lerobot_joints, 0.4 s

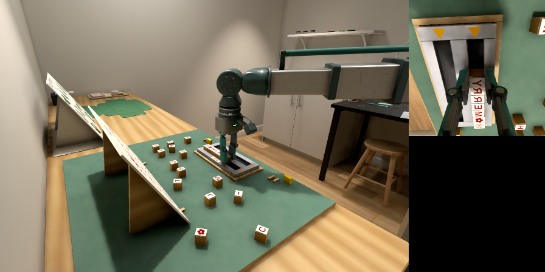R joints 48 88 107 117 0 -88 -138, 506 -510 55, 0 0 -100, 100 0 0, 21. Torso joints 641. Base. Camera 899 -44 370, -51 -77 -38, -83 55 -1
{"j1.pos": 48.2, "j2.pos": 87.6, "j3.pos": 106.7, "j4.pos": 117.2, "j5.pos": -0.1, "j6.pos": -87.5, "j7.pos": -138.2, "grip.pos": 22, "t1.pos": 641.3, "forward.pos": 0.0, "left.pos": 0.0, "turn_left.pos": 0.0}

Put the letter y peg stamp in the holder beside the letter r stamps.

{"j1.pos": 48.2, "j2.pos": 87.2, "j3.pos": 107.1, "j4.pos": 117.6, "j5.pos": -0.1, "j6.pos": -87.1, "j7.pos": -138.3, "grip.pos": 33, "t1.pos": 641.3, "forward.pos": 0.0, "left.pos": -0.2, "turn_left.pos": 0.0}
